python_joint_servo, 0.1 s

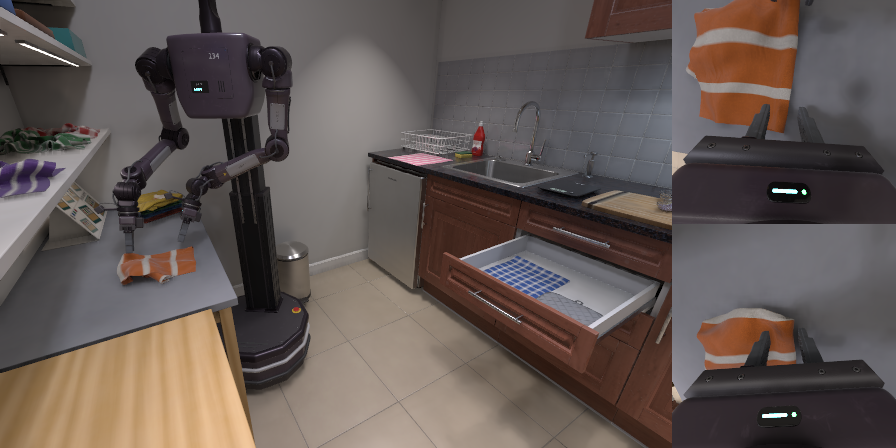R joints -29 10 9 97 -20 -49 74, 339 -303 829, 31 0 -95, -80 -54 -26, 40. L joints -6 -2 -77 71 39 -42 -18, 241 -161 831, 44 -25 -86, -80 -54 -26, 40. Torso joints 941. Base. Camera 1304 555 1356, -92 -10 -39, -10 100 -2
right.servo_j([-0.498, 0.170, 0.149, 1.697, -0.347, -0.860, 1.287])
right.gripper.move(0.040)
left.servo_j([-0.105, -0.033, -1.343, 1.241, 0.675, -0.724, -0.311])
left.gripper.move(0.040)
torso.move(0.941)
base.move(0.000, 0.000, 0.000)

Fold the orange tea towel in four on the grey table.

right.servo_j([-0.521, 0.162, 0.176, 1.746, -0.382, -0.885, 1.301])
left.servo_j([-0.109, -0.026, -1.360, 1.284, 0.712, -0.754, -0.339])
